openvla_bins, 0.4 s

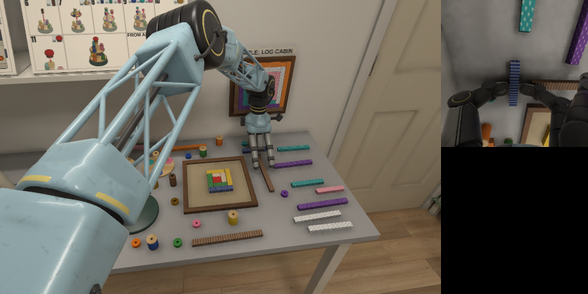R 141 9 1049, 1 81 58, 16 57 -80, 16, tips 0 -21 158, 30 125 157, 0 19 160, -30 125 157. Camera 679, 1 -78 -63

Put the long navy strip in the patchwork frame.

128 128 128 128 128 128 0 128 131 128 128 128 128 128 124 128 128 128 128
